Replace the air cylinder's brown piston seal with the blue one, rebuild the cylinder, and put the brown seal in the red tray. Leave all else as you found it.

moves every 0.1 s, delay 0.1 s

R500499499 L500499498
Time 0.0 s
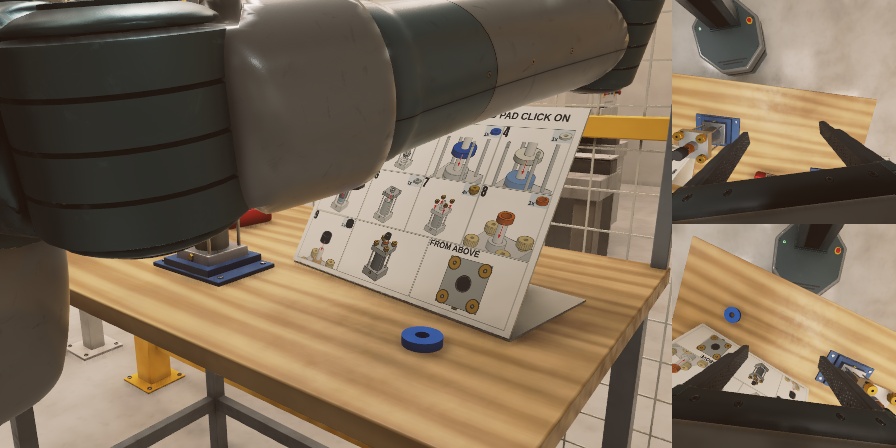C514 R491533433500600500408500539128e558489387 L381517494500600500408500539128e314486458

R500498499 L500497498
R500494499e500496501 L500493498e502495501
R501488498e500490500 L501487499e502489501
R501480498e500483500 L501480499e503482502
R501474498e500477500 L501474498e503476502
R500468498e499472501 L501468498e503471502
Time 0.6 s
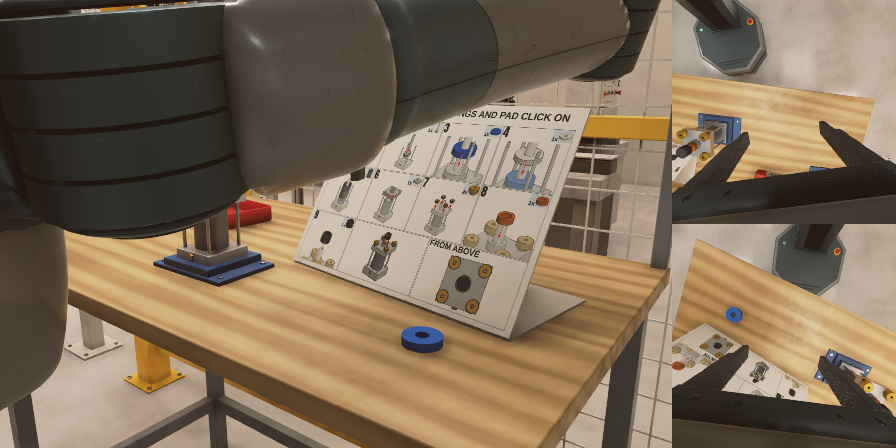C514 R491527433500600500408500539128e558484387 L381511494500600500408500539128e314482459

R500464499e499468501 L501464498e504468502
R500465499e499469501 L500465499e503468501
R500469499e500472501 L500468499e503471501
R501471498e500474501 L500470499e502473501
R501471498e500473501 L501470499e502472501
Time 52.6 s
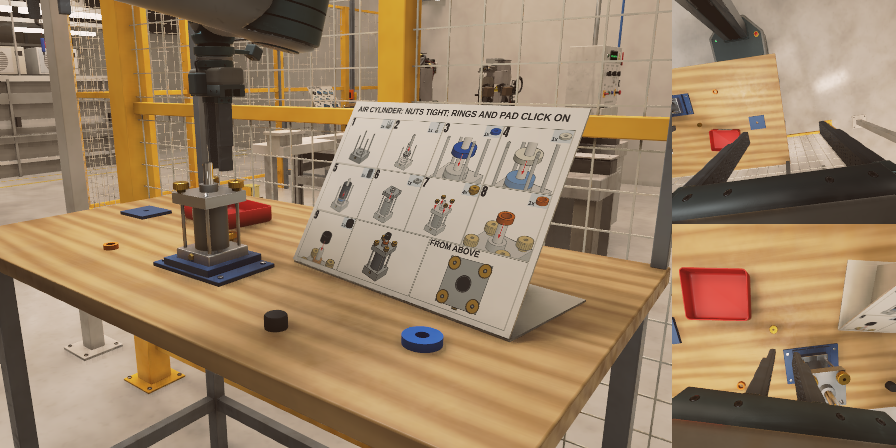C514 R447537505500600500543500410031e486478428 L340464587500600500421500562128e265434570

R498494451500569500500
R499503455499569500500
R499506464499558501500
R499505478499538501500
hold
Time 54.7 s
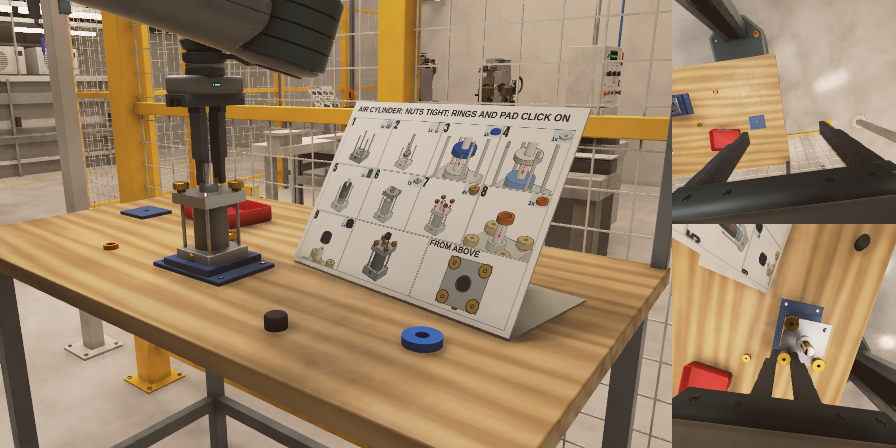C514 R447542488499600500442499418023e487485414 L340464587500600500421500562128e265434570

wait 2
R500499499500478500500e502493501
R500499499500455500500
R500499499500436500500
R500499499501429500500
R500499499501427500500
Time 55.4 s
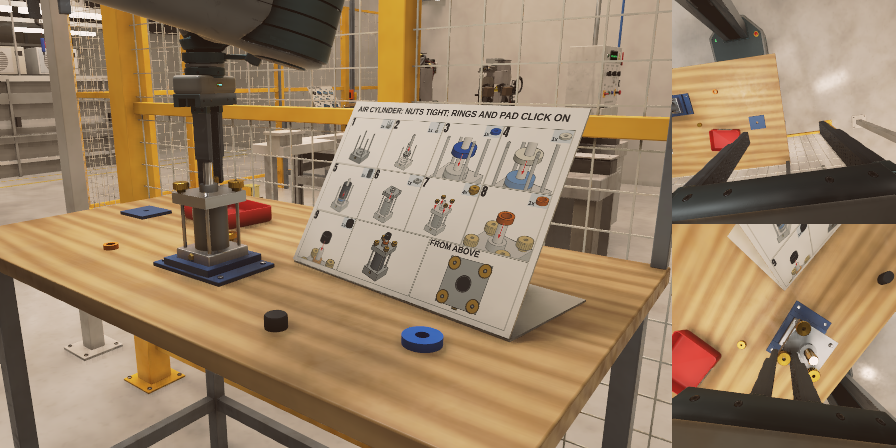C514 R447542488500600499493499400023e488482414 L340464587500600500421500562128e265434570

R500499498501426500500
R500499498500425500500e503488502
R500499498500425500500
R500499498500425501500
R500499498500426501500
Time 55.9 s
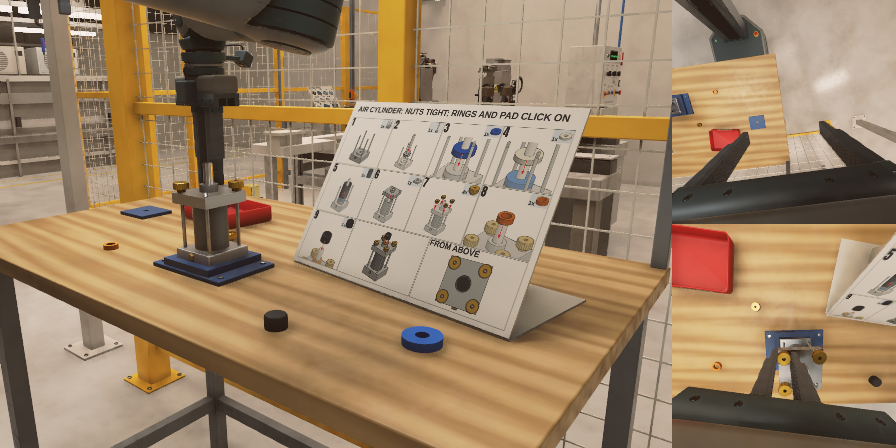C514 R447542489500600500580500440023e489478415 L340464587500600500421500562128e265434570

R500499498500426501500
R500499498500426501500e502489502
R500499498500425500500
R500499498500425500500
R500499498500425500500
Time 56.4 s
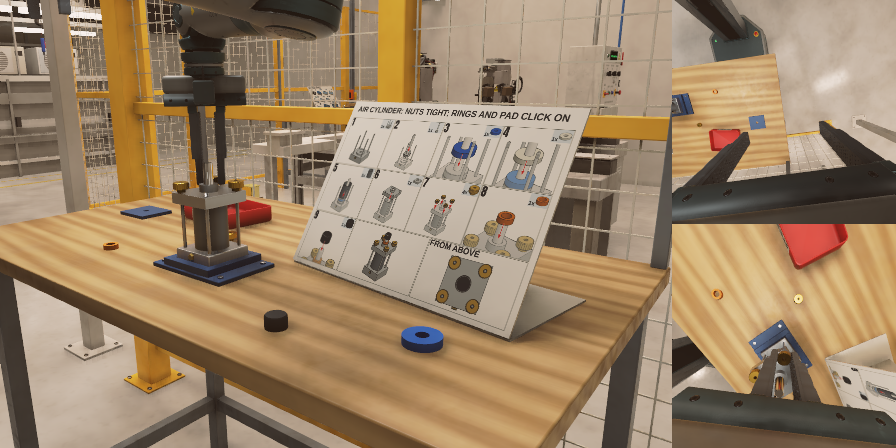C514 R447542489500600500594500535023e490474415 L340464587500600500421500562128e265434570

R500499498500426501500
R500499498500426500500
R500499498500426500500e501491502
R500499498500425500500
R500499498500425500500
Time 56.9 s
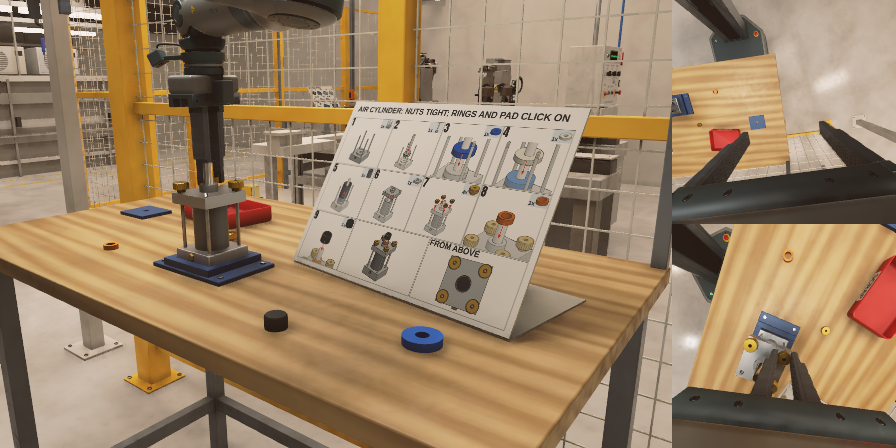C514 R447542488500600500521500598023e491471415 L340464587500600500421500562128e265434570

R500499498500425500500
R500499499500426500500
R500499499500426500500e501490503
R500499499500426500500
R500499499500426500500
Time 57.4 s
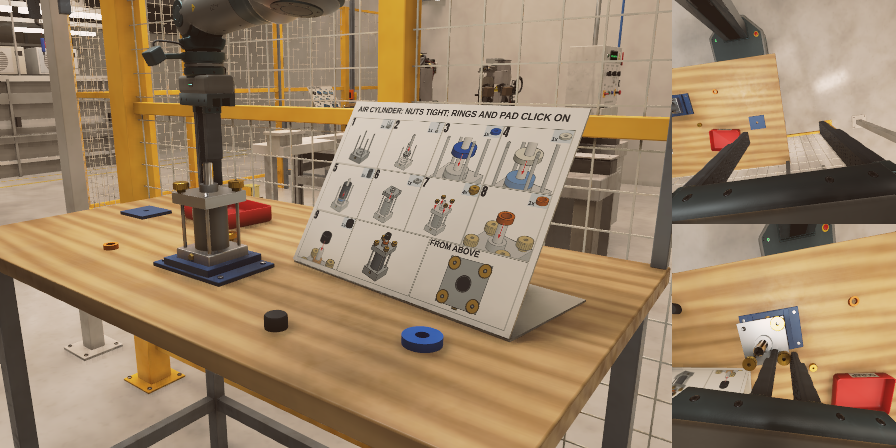C514 R447542488500600500429500571023e491468416 L340464587500600500421500562128e265434570

R500499499500425500500
R500499499500425500500
R500499499500433500515
R500499499500470500507
R500499499500513500500e500500501
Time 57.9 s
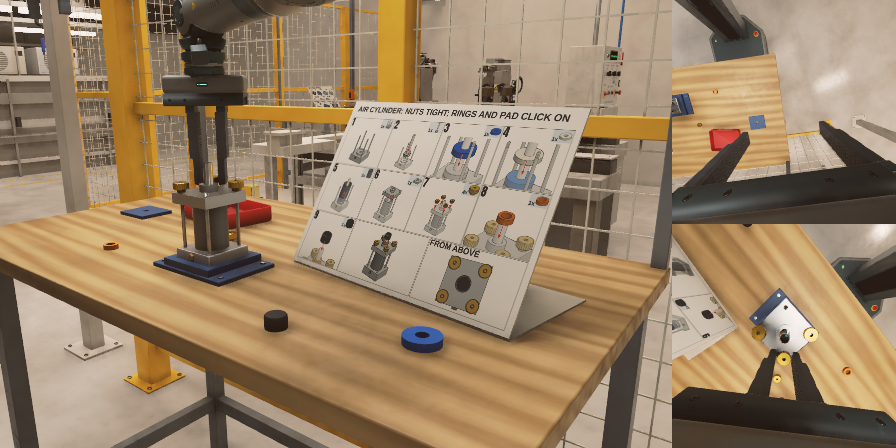C514 R447542488500600500401500488030e491466416 L340464587500600500421500562128e266434570

R500499499500549500500
R500499499500566500500
R500499498500572500500
R500499498500574500500e499506500
R500499498500574500500
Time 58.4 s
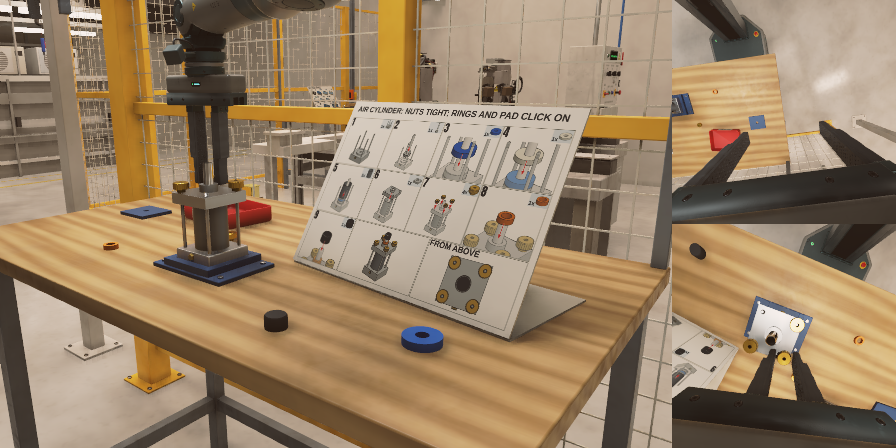C514 R447542488500600500421500561030e491468416 L340464587500600500421500562128e265434570

R500499499500574500500
R499500499500574500500
R499500499500575500500
R499499499500575500500
R500499499500575500500e499507500
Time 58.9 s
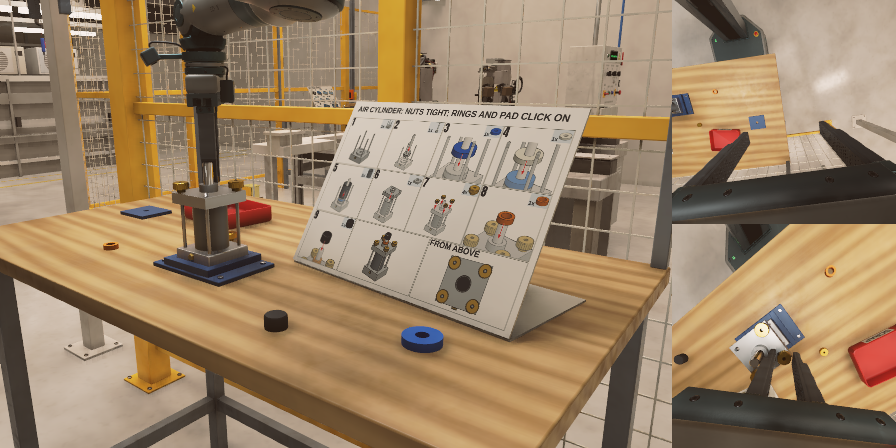C514 R447542488500600500509500600030e491471415 L340464587500600500421500562128e265434570

R500499499500574500500
R500499499500574500500
R500499499500574499500
R500499499500575499500
R499500499500575499500
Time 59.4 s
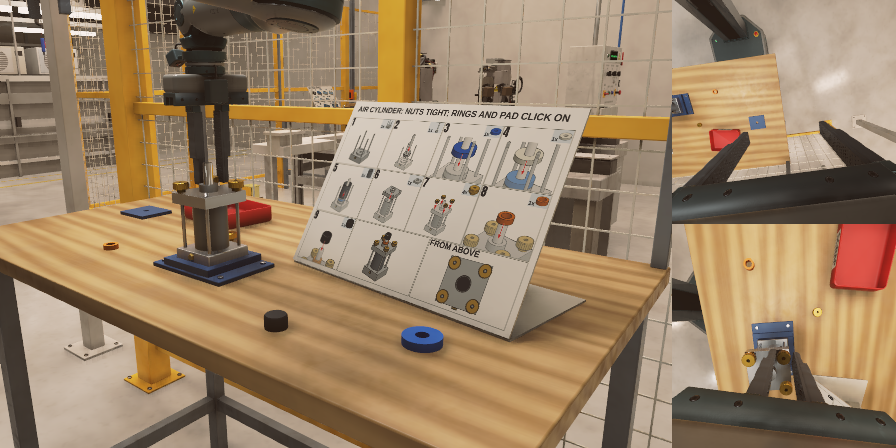C514 R447542488500600500589500546030e490474415 L340464587500600500421500562128e265434570

R500499499500575500500e498509500
R499500498500574500500
R500499499500574500500
R500499499500574499500
R500499499500574499500e498508501
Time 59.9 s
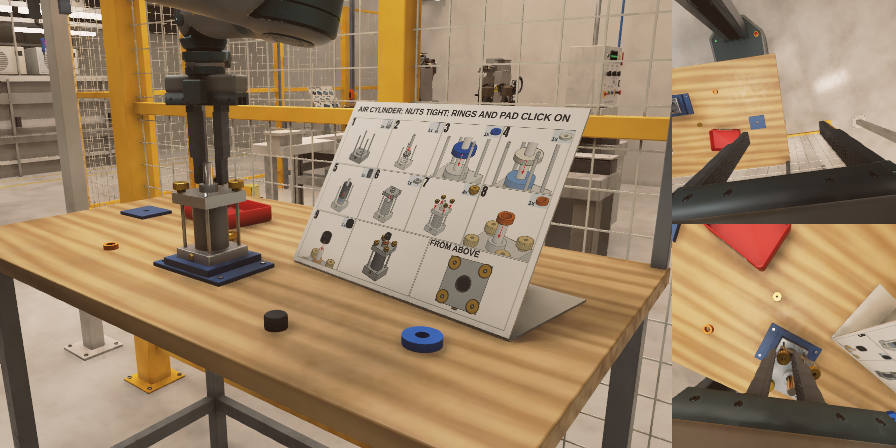C514 R447542488500600500587500450030e489478415 L340464587500600500421500562128e265434570

R499500499500575499500
R499500499500575500500
R499499499500575500500
R500499498500574500500
R500499499500574499500e497510501
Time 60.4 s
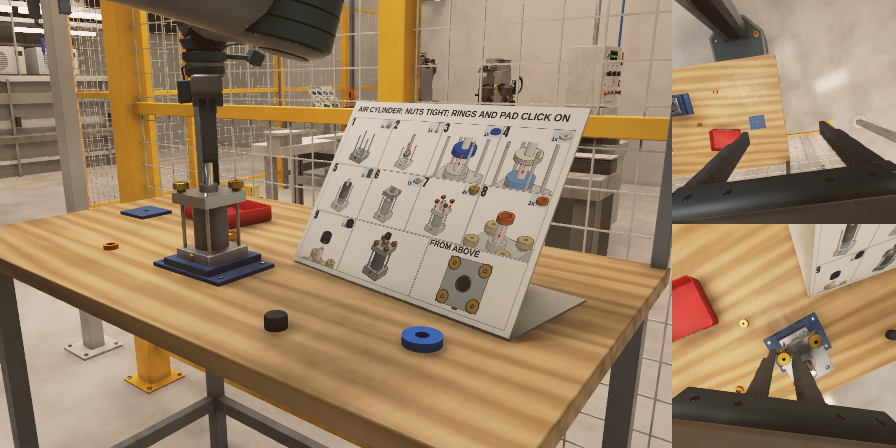C514 R447542488499600500505500400030e488482414 L340464587500600500421500562128e265434570

R500500499500570499500
R500499499500552499500
R499499499500531500500
hold
hold
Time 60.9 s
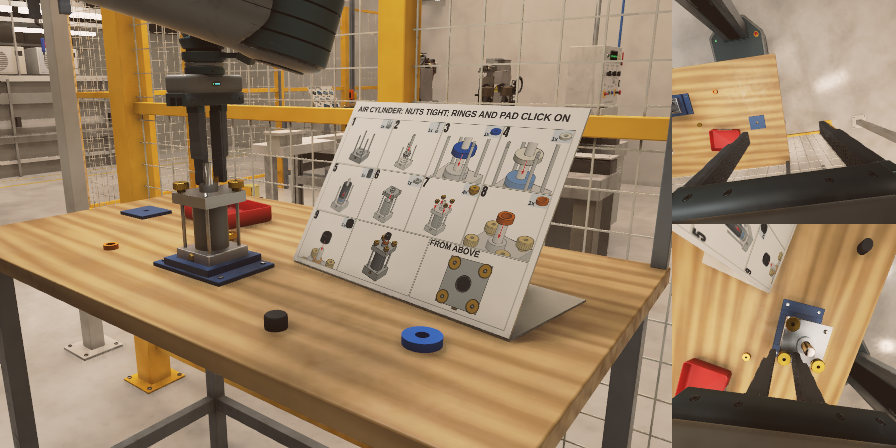C514 R447542488500600500443500418030e488484414 L340464587500600500421500562128e265434570

hold
hold
R500500498500477500470
R500499498500455500500
R500499499500436500500
R500499499500429500500e503488503
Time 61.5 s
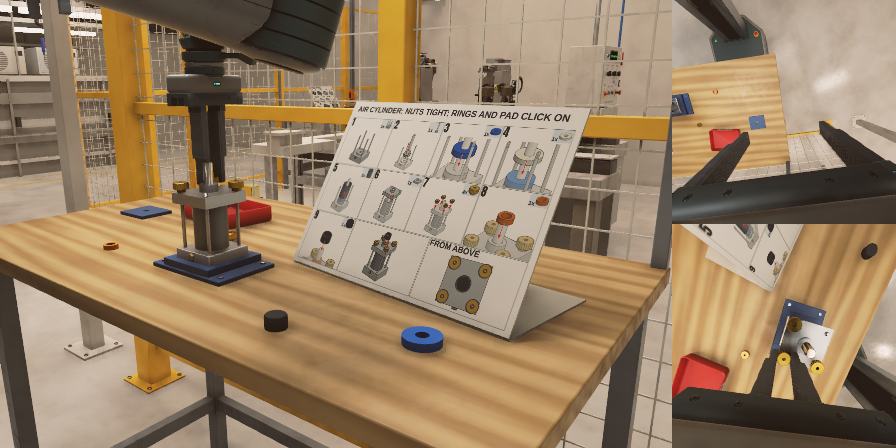C514 R447542488500600500474500404024e488483414 L340464587500600500421500562128e265434570

R500499499500427500500
R500499499500426500500
R500499498500426500500
R500499498500425501500
R500499498500425501500e502490501
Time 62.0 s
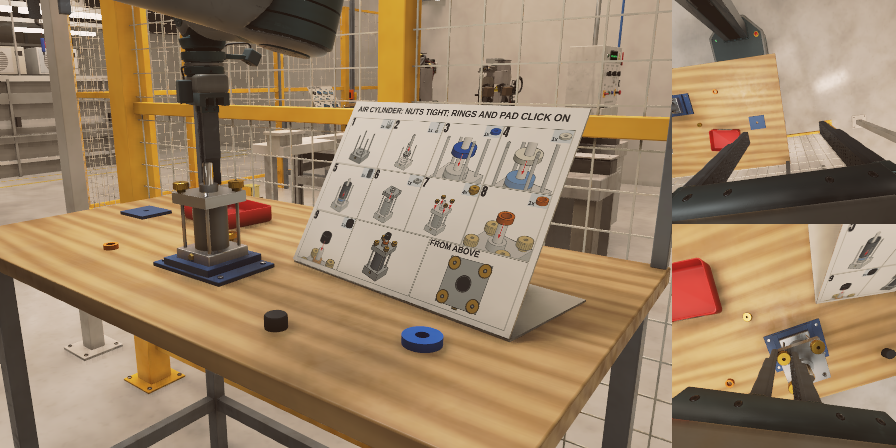C514 R447542489500600500558500419024e489479415 L340464587500600500421500562128e265434570

R500499498500425501500
R500499498500426500500
R500499498500426500500
R500499498500426500500e502489502
R500499498500425500500
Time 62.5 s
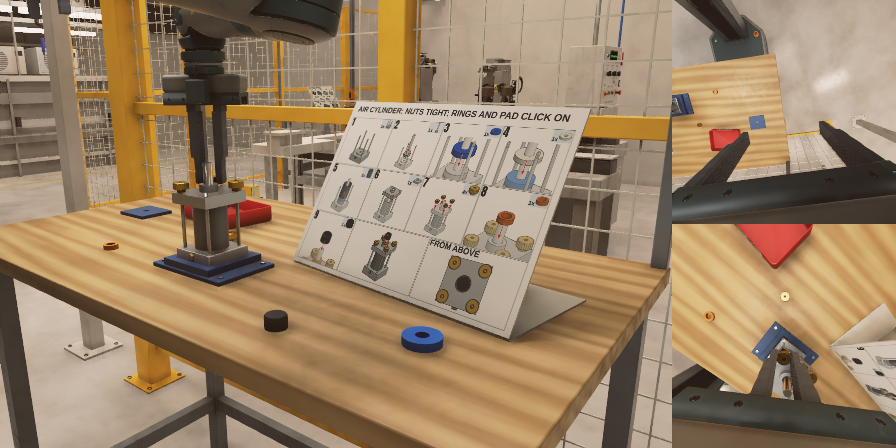C514 R447542489500600500600500505024e490475415 L340464587500600500421500562128e265434570

R500499498500425500500
R500499498500425500500
R500499498500426500500
R501499498500426500500
R501499498499426500500e501491503
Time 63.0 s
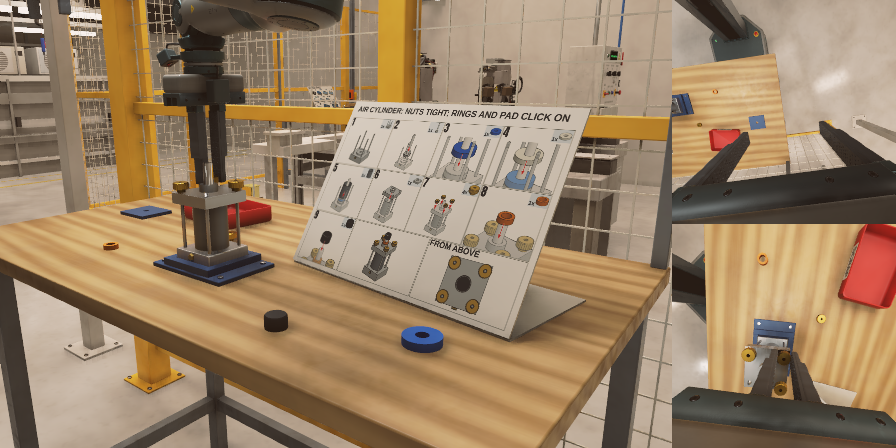C514 R447542489500600500549500587024e490472415 L340464587500600500421500562128e265434570

R501499498499425500500
R501499498499426500500
R501499498499426500500
R501499499499426500500e501490504
R501499499500425500500
